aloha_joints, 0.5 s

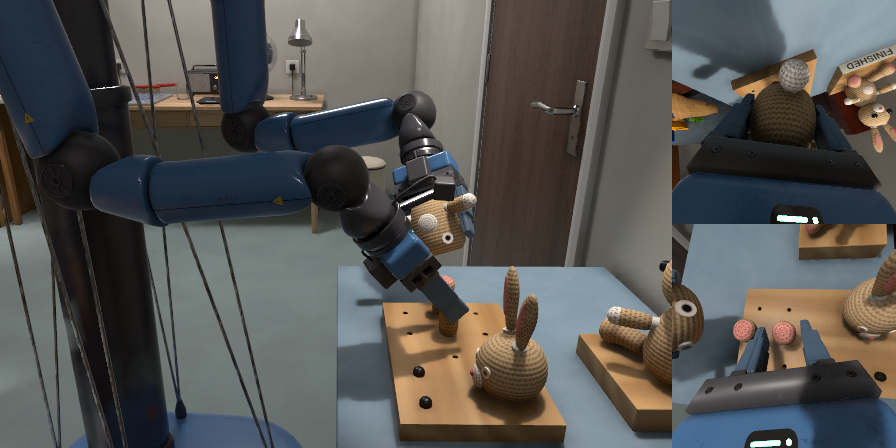R joints -24 9 89 17 -60 154, 557 58 854, 45 47 -76, 73 -69 0, 45. L joints 13 -7 111 38 -80 -94, 492 173 890, 49 -51 -71, 87 25 42, 79. Torso joints 705. Base. Camera 794 -542 1188, -53 78 -34, 83 56 0
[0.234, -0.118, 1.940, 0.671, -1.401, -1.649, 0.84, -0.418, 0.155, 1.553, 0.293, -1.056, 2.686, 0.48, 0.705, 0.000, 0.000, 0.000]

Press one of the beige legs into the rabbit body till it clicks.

[0.234, -0.118, 1.940, 0.672, -1.402, -1.649, 0.74, -0.424, 0.163, 1.525, 0.289, -1.034, 2.691, 0.48, 0.706, 0.000, 0.000, 0.000]
